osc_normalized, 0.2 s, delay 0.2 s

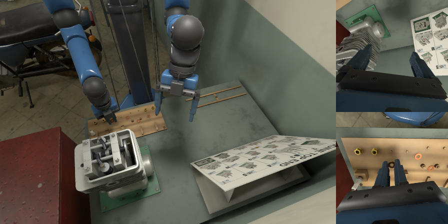R 373 -119 37, -1 0 -100, -36 93 0, 16. L 527 137 276, 39 -17 -90, 39 92 0, 94. Base. Camera 803 72 714, -54 9 -84, 15 99 1

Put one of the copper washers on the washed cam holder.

[0.166, -0.096, 0.228, -0.030, -0.016, 0.013, 0.99, 0.000, 0.000, 0.000, 0.000, 0.000, 0.000, -1.00, 0.000, 0.000, 0.000]
